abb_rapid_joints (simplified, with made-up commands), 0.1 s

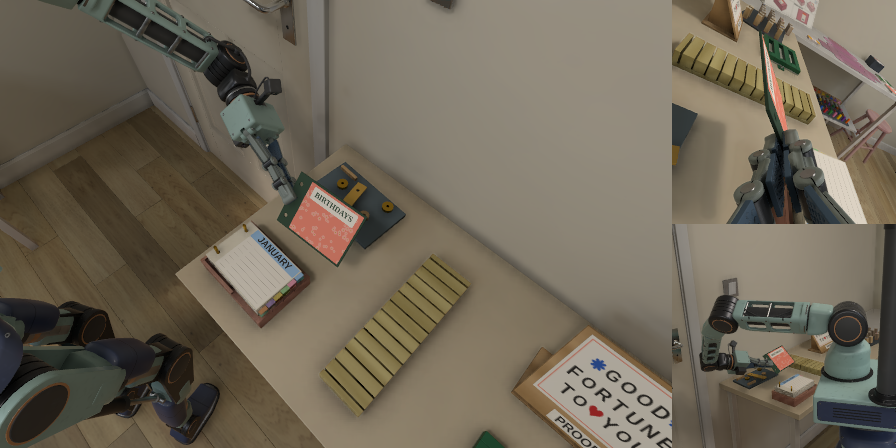R joints -5 83 -37 72 -25 70 -95, 401 -370 126, -62 -72 -31, -65 25 72, 2. Torso joints 423. Base. Camera 56 -579 676, 49 17 -86, 35 -94 2
MoveAbsJ [-4.8,83.0,-36.7,72.4,-24.9,70.2,-95.5], v10, fine, tool0;
g_MoveTo 2.2;
Set_torso [423.0];
Set_base [0.0,0.0,0.0];

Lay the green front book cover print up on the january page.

MoveAbsJ [-4.9,83.8,-34.1,72.9,-25.5,75.3,-101.3], v200, fine, tool0;
g_MoveTo 0.0;
Set_base [-0.1,-0.1,0.0];
